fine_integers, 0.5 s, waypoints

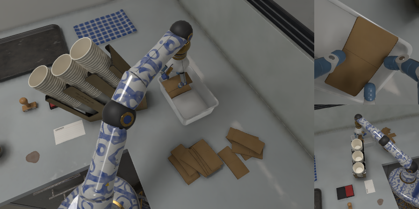R 654 -68 128, 5 4 -100, 68 73 6, 56, tips 0 -41 147, 26 21 145, -26 21 145. Base. Camera 114 -208 831, 48 20 -86, 35 -94 -3
65450,-6818,12754,11318,28970,894,5551,0,-4111,14679,2584,2059,14514,-2583,2075,14501,0,0,0

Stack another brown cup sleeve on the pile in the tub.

68565,-7270,6865,11163,28541,2693,4103,0,-2852,14401,2144,1239,14273,-2090,1227,14273,2,-6,-6
